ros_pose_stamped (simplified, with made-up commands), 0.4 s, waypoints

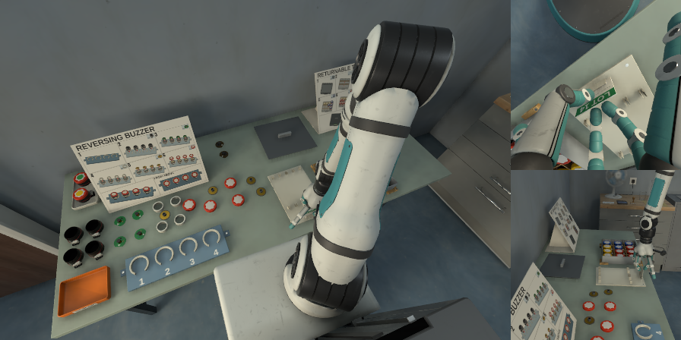R 312 -179 865, 0 0 -100, 100 5 0, 17, tips 0 -17 147, 113 -37 129, 10 14 147, -10 13 147, -109 -35 133. Base. Camera 10 162 1688, 55 -19 -82, -33 -95 0
pose: {position: {x: 0.3123, y: -0.1785, z: 0.8649}, orientation: {x: 0.688, y: 0.726, z: -0.002, w: 0.000}}
gripper: {position: 0.0174}
thumb: {thumb_x: 0.0000, thumb_y: -0.0169, thumb_z: 0.1467}
index: {index_x: 0.1130, index_y: -0.0366, index_z: 0.1289}
middle: {middle_x: 0.0097, middle_y: 0.0136, middle_z: 0.1467}
ring: {ring_x: -0.0097, ring_y: 0.0134, ring_z: 0.1467}
little: {little_x: -0.1091, little_y: -0.0352, little_z: 0.1327}
base: {forward: 0.0000, left: 0.0000, turn_left: 0.000}

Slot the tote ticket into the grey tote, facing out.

pose: {position: {x: 0.3116, y: -0.1791, z: 0.8649}, orientation: {x: 0.688, y: 0.725, z: -0.002, w: 0.000}}
gripper: {position: 0.0070}
thumb: {thumb_x: 0.0000, thumb_y: -0.0119, thumb_z: 0.1467}
index: {index_x: 0.1131, index_y: -0.0365, index_z: 0.1288}
middle: {middle_x: 0.0067, middle_y: 0.0096, middle_z: 0.1467}
ring: {ring_x: -0.0067, ring_y: 0.0094, ring_z: 0.1467}
little: {little_x: -0.1124, little_y: -0.0362, little_z: 0.1294}
base: {forward: -0.0001, left: -0.0001, turn_left: 0.000}
